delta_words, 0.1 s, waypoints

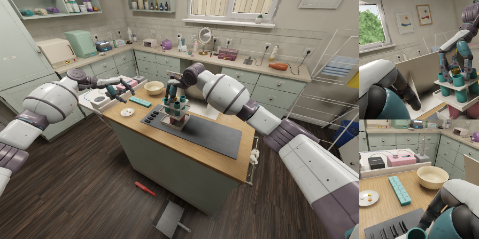R -71 453 659, -39 91 -13, -30 1 95, 17, tips 22 31 153, 23 82 155, 9 56 79. L -308 436 671, 56 83 -4, -68 43 -60, 27, tips 21 -25 153, 23 -91 155, 8 -54 93. Base. Head 0 43. Camera 649, 0 68 73, 100 0 0

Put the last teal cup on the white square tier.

R right 0 tipleft 1 close 15t501506499i501494499m500499501 L right 1 tipleft 1 close 1t500500500i500500500m500500499 B500500500
